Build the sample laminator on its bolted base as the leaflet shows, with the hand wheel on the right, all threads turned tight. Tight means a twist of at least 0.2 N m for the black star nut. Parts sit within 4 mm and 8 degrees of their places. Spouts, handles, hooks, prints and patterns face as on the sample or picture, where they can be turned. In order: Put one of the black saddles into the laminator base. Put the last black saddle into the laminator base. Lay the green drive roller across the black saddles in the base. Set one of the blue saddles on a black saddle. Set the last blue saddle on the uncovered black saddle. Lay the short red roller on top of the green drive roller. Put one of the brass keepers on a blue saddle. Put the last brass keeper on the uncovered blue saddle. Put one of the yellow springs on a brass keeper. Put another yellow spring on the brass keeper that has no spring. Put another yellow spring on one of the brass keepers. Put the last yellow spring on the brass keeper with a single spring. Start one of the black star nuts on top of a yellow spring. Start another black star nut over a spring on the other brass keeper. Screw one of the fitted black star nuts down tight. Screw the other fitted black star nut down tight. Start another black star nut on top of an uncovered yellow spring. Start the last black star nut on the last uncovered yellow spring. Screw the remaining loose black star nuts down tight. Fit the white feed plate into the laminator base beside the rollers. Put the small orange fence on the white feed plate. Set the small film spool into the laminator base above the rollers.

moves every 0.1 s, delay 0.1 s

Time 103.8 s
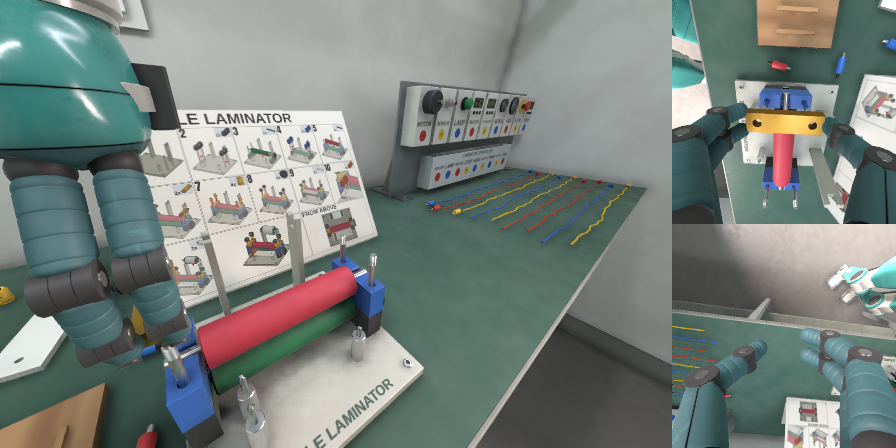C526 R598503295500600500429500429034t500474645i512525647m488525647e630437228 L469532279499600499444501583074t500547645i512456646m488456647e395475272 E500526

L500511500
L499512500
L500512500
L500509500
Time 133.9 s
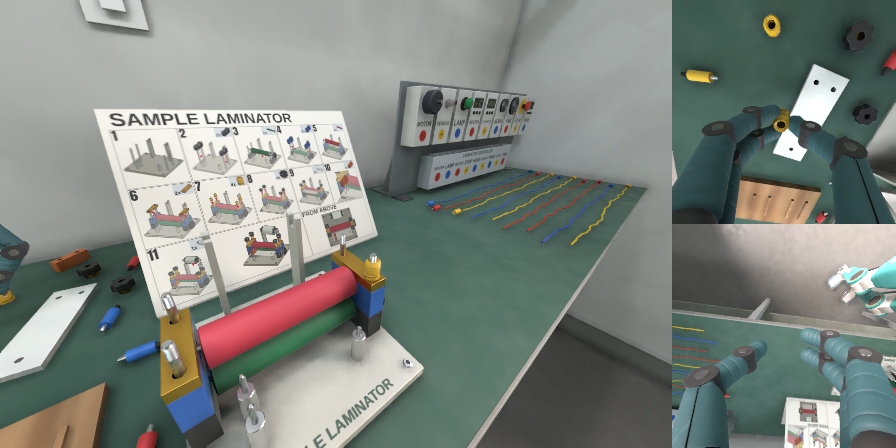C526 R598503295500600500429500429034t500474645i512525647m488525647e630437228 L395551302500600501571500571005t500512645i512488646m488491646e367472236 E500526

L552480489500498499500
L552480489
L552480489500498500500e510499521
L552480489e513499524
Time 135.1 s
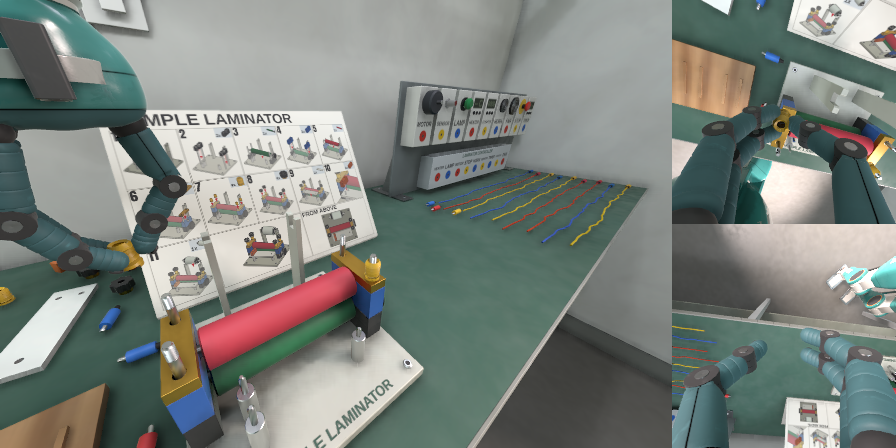C526 R598503295500600500429500429034t500474645i512525647m488525647e630437228 L461527287499600502566499575005t500512645i512488646m488491646e389473267 E500526

L508507499500499499500
L502506500
hold
hold
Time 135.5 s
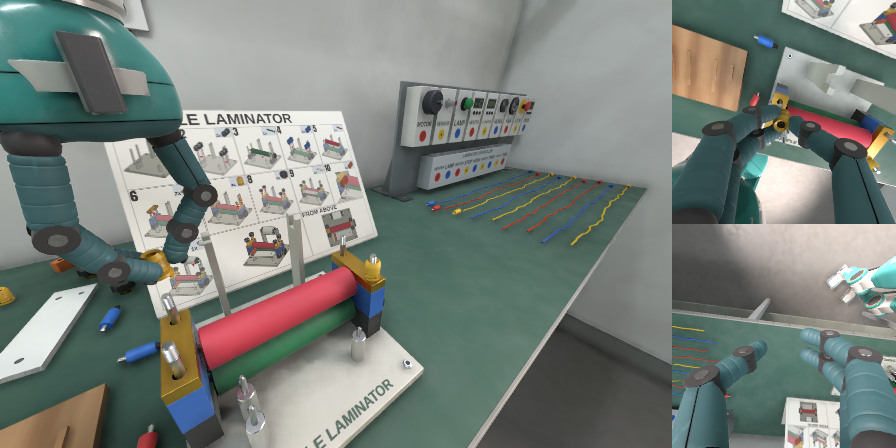C526 R598503295500600500429500429034t500474645i512525647m488525647e630437228 L466529287499600502565499576005t500512645i512488646m488491646e393475270 E500526

L500504499
L499508498499500501500e501500501
L499511498
L500513500
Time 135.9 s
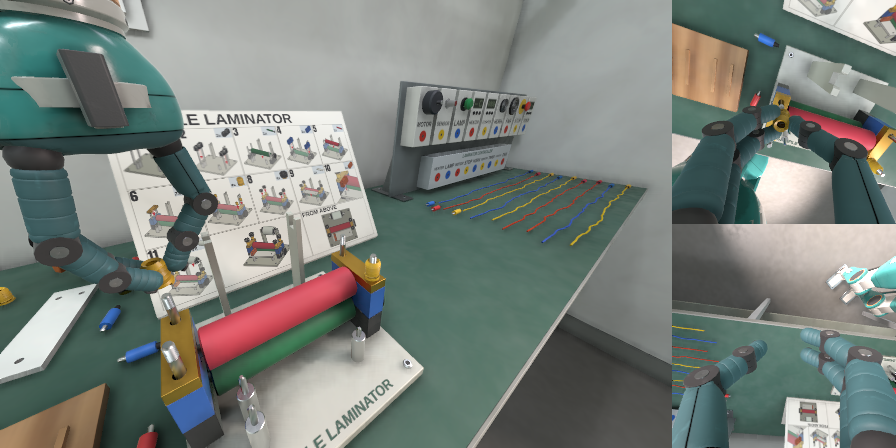C526 R598503295500600500429500429034t500474645i512525647m488525647e630437228 L466531286499600501565500576005t500512645i512488646m488491646e393476270 E500526

L500514499
L500512499
L500509500
L500507500
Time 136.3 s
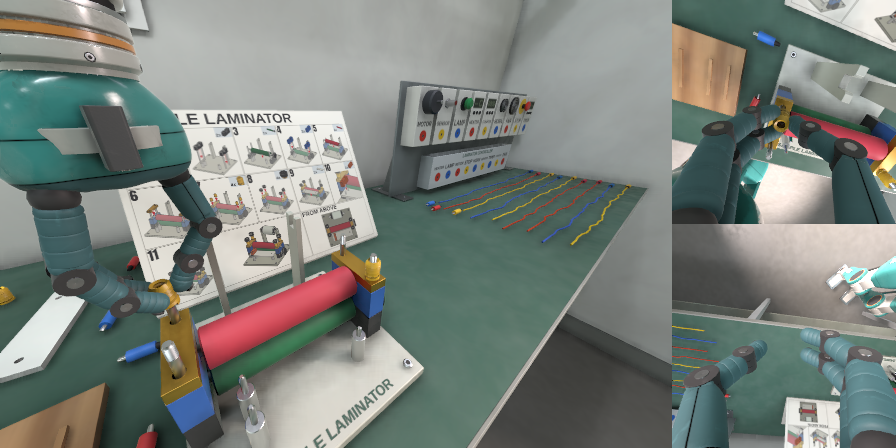C526 R598503295500600500429500429034t500474645i512525647m488525647e630437228 L466536286498600501565500576005t500512645i512488646m488491646e393478270 E500526

L500504500
hold
hold
L500501499
L500503499
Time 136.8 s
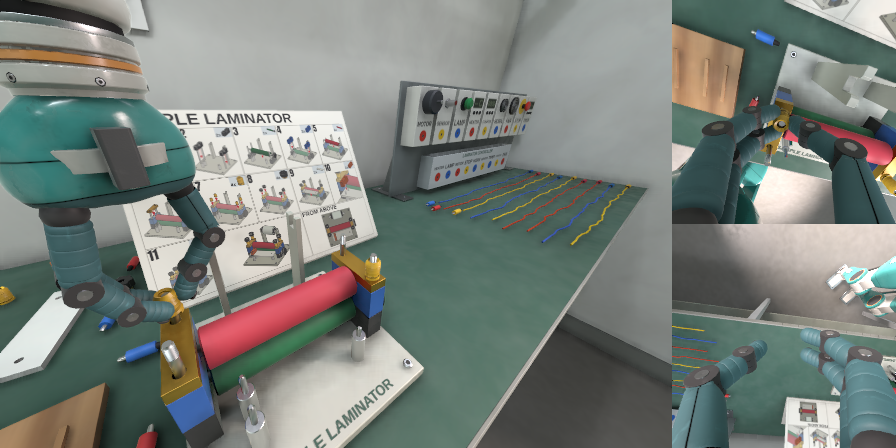C526 R598503295500600500429500429034t500474645i512525647m488525647e630438228 L466538286499600501565500576005t500512645i512488646m488491646e393480270 E500526

L500506499
L500507499
L500506499
L500504499t500491497i500508497m500506498
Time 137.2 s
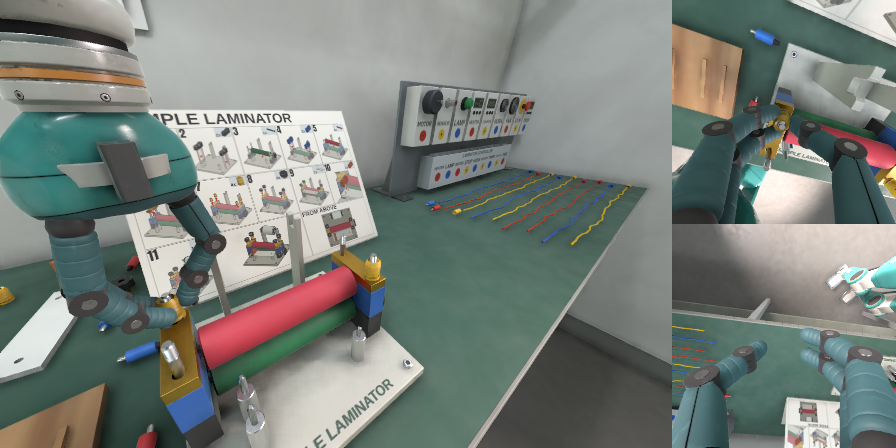C526 R598503295500600500429500429034t500474645i512525647m488525647e630437228 L466540286498600501565500576005t500512645i512488646m488491646e393481270 E500526

L500503499499500500500t500497499i500503499m500502499
Lt500501500i500499500m500499500
L500503500t500502500i500497500m500498500
Lt500503499i500496500m500496500
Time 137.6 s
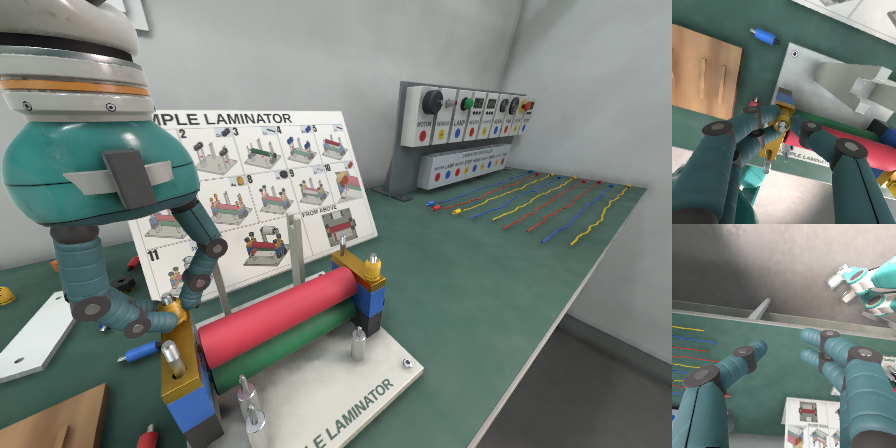C526 R598503295500600500429500429034t500474645i512525647m488525647e630437228 L466541286498600500565501576007t500513645i512488646m488491646e393481270 E500526

Lt500504499i500495500m500495500
Lt500506500i500494500m500491500
Lt500504501i500496501m500493501
L500496500
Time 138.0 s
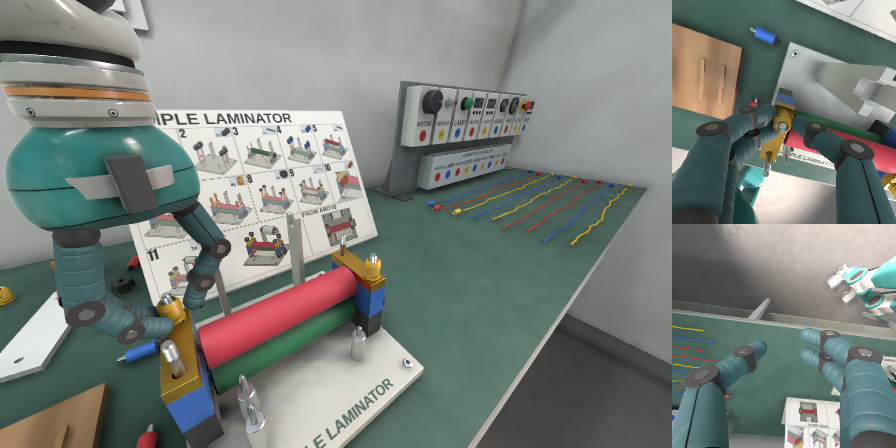C526 R598503295500600500429500429034t500474645i512525647m488525647e630437228 L466542286498600500565501576016t500518645i512483646m488486646e393482270 E500526

L500490500
L497483502500501500500
L491479503t500501500i500499500m500499500
L479483507500502500500
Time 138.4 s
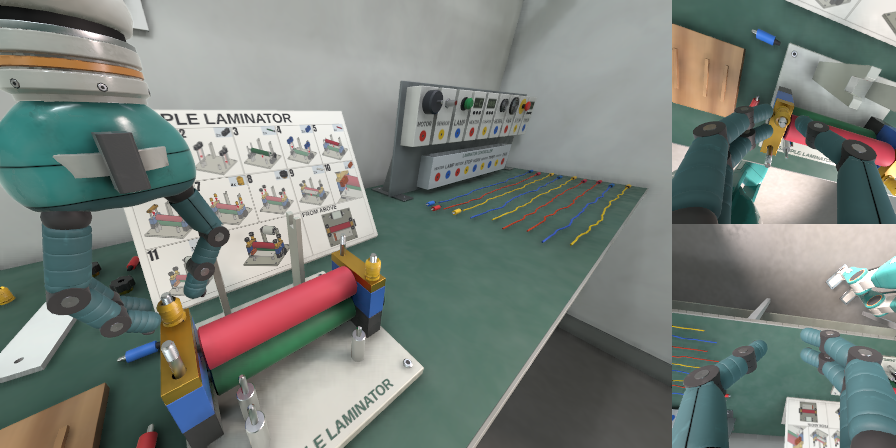C526 R598503295500600500429500429034t500474645i512525647m488525647e630437228 L465538286499600500565501576022t500520646i512481647m488481647e393479270 E500526

L468492511500504500500
L457502514500505500500
L451509516500506500500
L448512517500506500500
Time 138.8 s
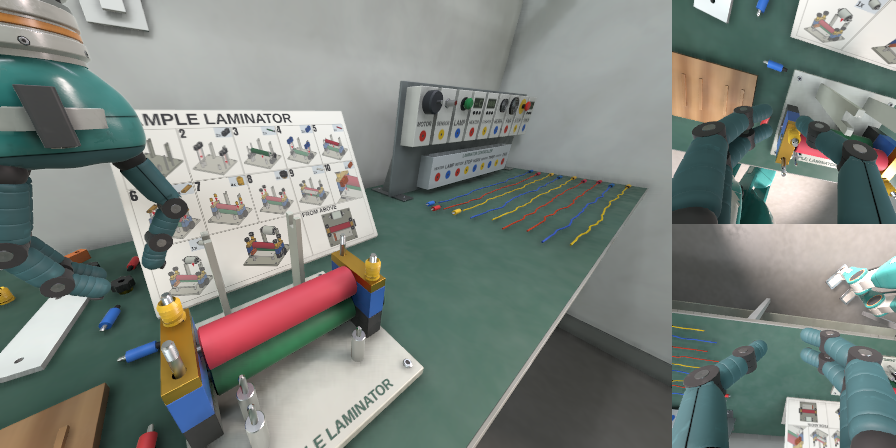C526 R598503295500600500429500429034t500474645i512525647m488525647e630438228 L452534290499600500569501573023t500521646i512480647m488480647e384475262 E500526

L447513517500506500500
L447512517500506500500
L448512517500506501500
L448512517500506501500e489494482
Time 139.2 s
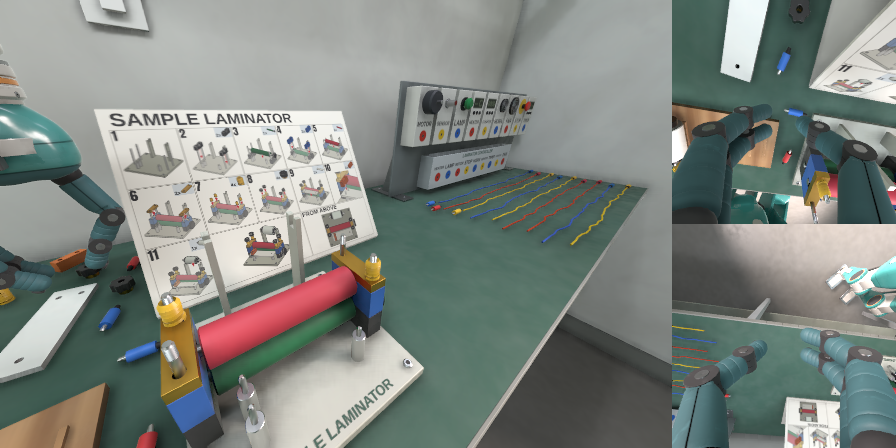C526 R598503295500600500429500429034t500474645i512525647m488525647e630438228 L430539298500600500575501566024t500521646i512480647m488480647e374473249 E500526

L447513517500506500500e491495484
L447512517501506500500e493498487
L448512517501506500500e496501491
L448513516500506500500
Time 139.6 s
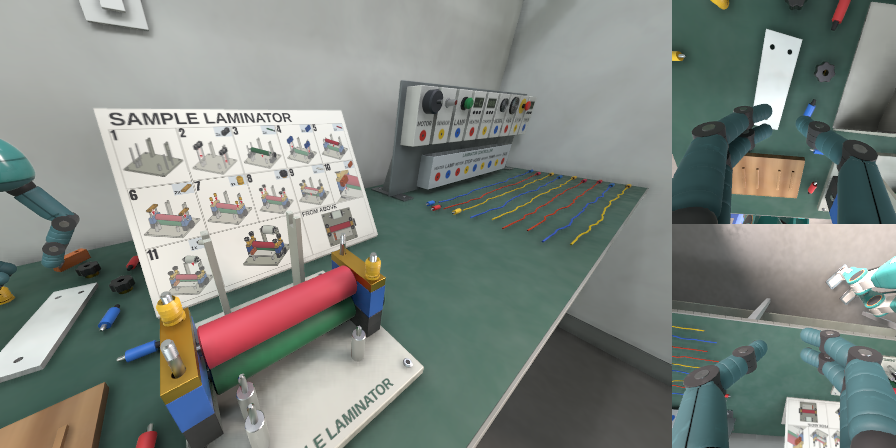C526 R598503295500600500429500429034t500474645i512525647m488525647e630438228 L407544306500600500580500559024t500521646i512480647m488480647e370472242 E500526

L448512517500507501500
L451513515500506501500
L456511514500505500500
L467508511500504500500
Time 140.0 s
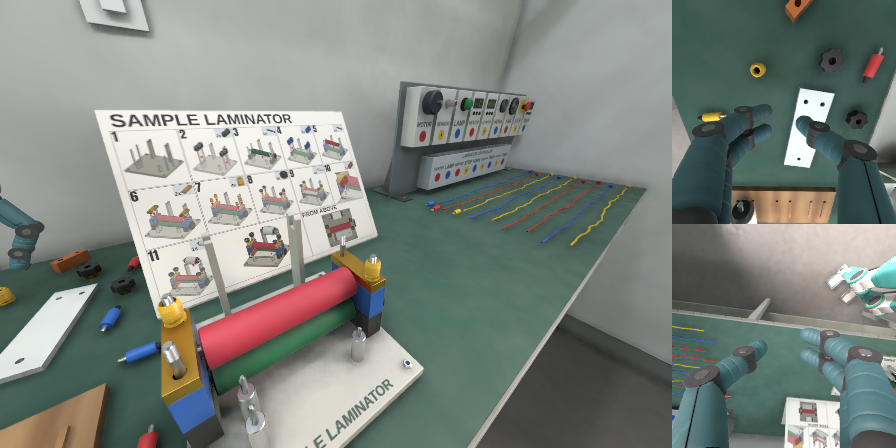C526 R598504295500600500429500429034t500474645i512525647m488525647e630437228 L385550313500600499585500552024t500521646i512480647m488480647e370475242 E500526

L479505507500503501500
L489502504
hold
hold
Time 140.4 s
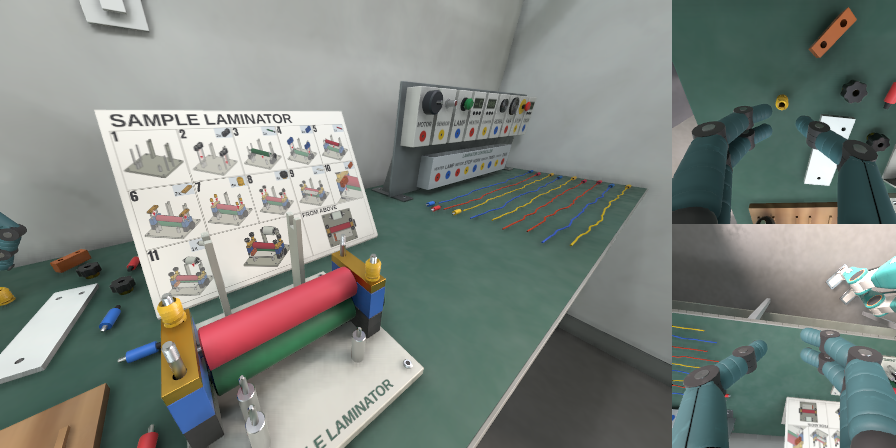C526 R598503295500600500429500429034t500474645i512525647m488525647e630437228 L374552317500600499588500548024t500521646i512480647m488480647e371477244 E500526

L500508500
L499517501501500500500
L499524501
L500525501
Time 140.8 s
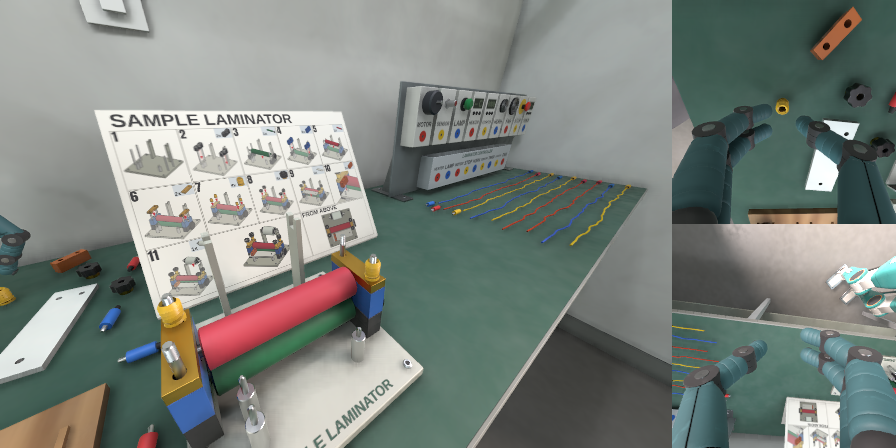C526 R598503295500600500429500429034t500474645i512525647m488525647e630437228 L374556317500600500588500548024t500521646i512480647m488480647e371479245 E500526

L500520500
L500511500t500495500i500505500m500505500
L500505500i500506500m500506500
Lt500495500i500506500
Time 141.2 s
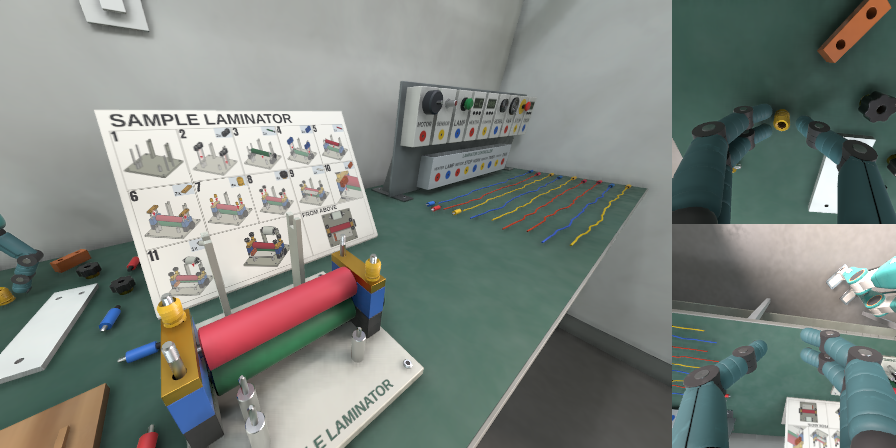C526 R598503295500600500429500429034t500474645i512525647m488525647e630437228 L374564317500600500588500548022t500520646i512480647m488481647e372483246 E500526

L500501500t500495500i500506500m500506500
Lt500495500i500506500m500506500
Lt500495500i500506500m500506500
Lt500500499i500504499m500501499
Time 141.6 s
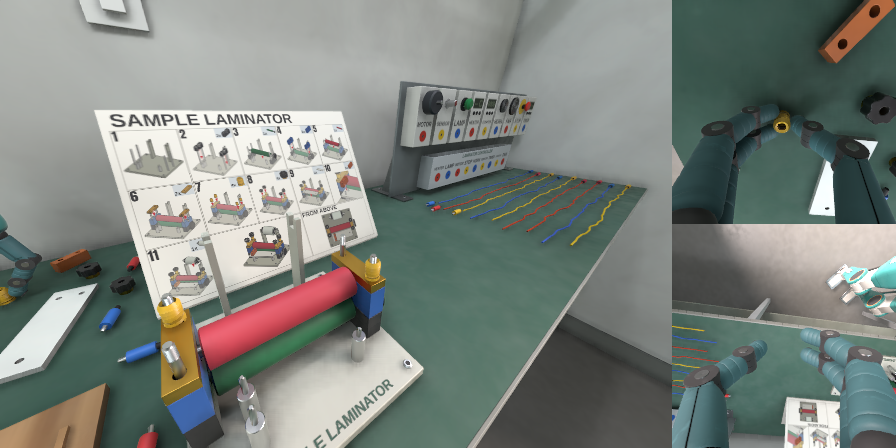C526 R598503295500600500429500429034t500474645i512525647m488525647e630437228 L374565317500600500588500548010t500514646i512487647m488487647e372483246 E500526

L500499500t500494498i500504498m500504498
L500495500t500489495i500507496m500508496
L501488500t500485494i500509496m500510496
L505478499500501500500m500511496
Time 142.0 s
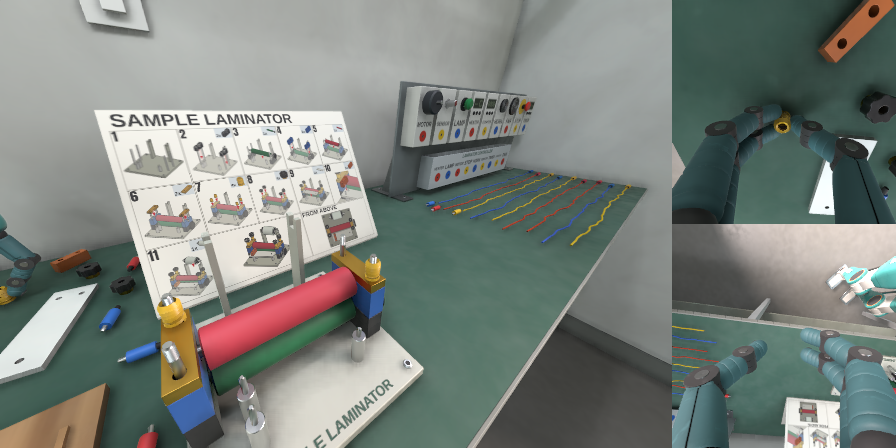C526 R598503295500600500429500429034t500474645i512525647m488525647e630437228 L374564317500600500588500548007t500513646i512489647m488489647e372483246 E500526

L512472497i500509496
L524471494
L536475491500501500500
L545479488
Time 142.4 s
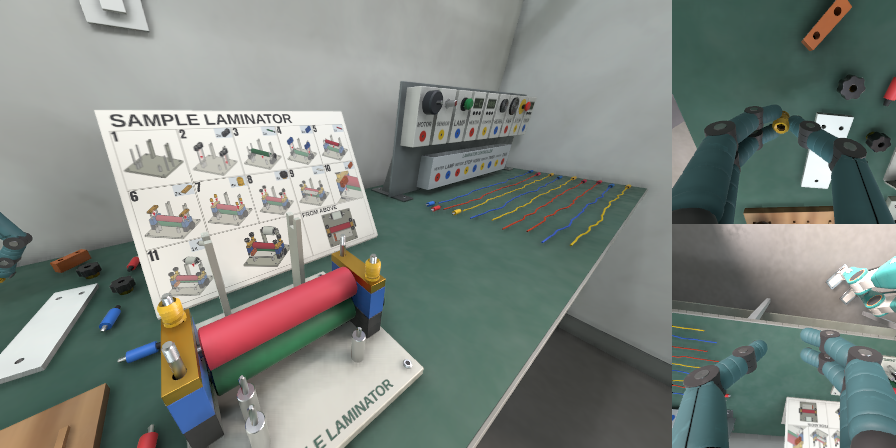C526 R598503295500600500429500429034t500474645i512525647m488525647e630437228 L380553316500600500588500547005t500512645i512490646m488489647e370477243 E500526

L550482486500502499500
L552483486
L551483486499502500500e504492508
L552483486
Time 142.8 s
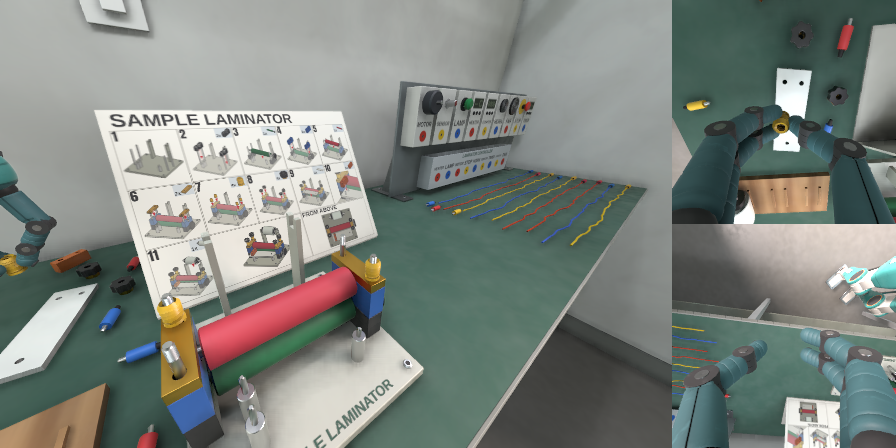C526 R598503295500600500429500429034t500474645i512525647m488525647e630437228 L400545310499600501589500545005t500512645i512490646m488489647e370473242 E500526

L552483486499502499500
L552482487
L552483486499501499500
L552483486499502500500
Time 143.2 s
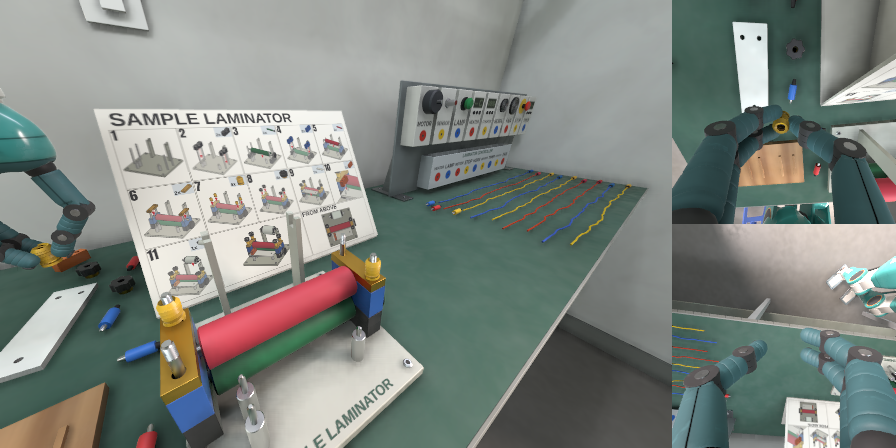C526 R598503295500600500429500429034t500474645i512525647m488525647e630437228 L423537303499600500590501543005t500512645i512490646m488489647e373471248 E500526

L552483486500502500500
L552483486500502499500
L552483486e526497529
L552483486499501500500
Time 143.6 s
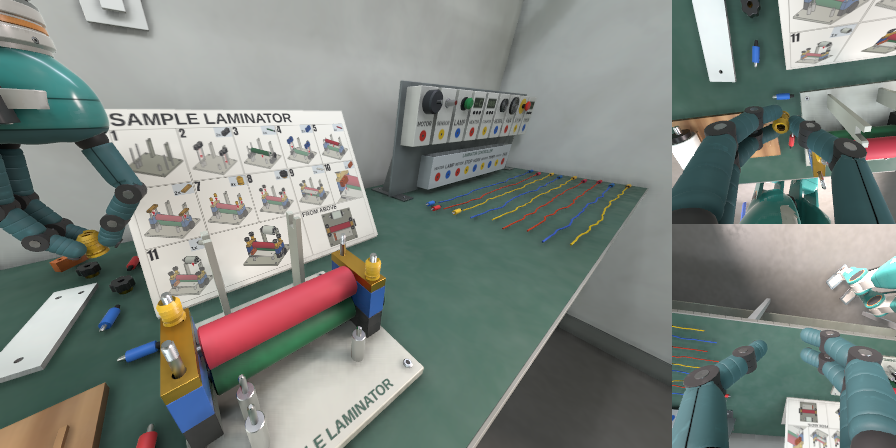C526 R598503295500600500429500429034t500474645i512525647m488525647e630437228 L445529297499600500592501540005t500512645i512490646m488489647e381472259 E500526

L552484487499502500500
L550488493m500512495
L549493502500502499500
L547501514500502499500
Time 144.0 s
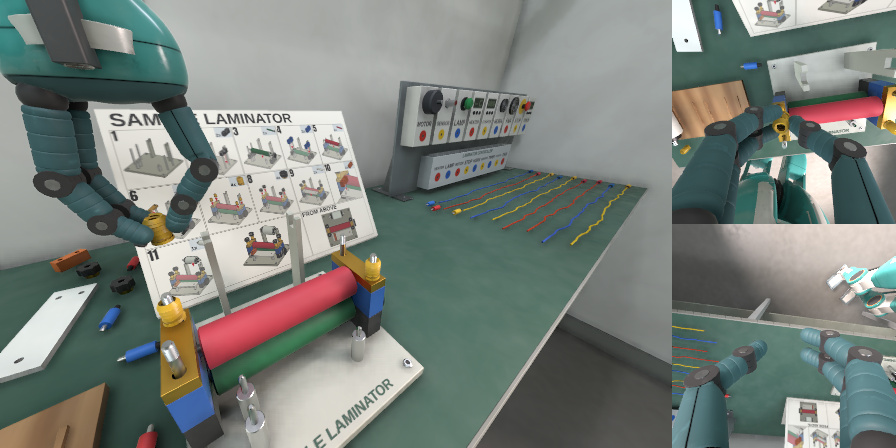C526 R598503295500600500429500429034t500474645i512525647m488525647e630437228 L467523292499600500592501538005t500512645i512490646m488489647e396471273 E500526

L545508524500502500500
L544511530
L543512531500501500500
L540511530500502500500
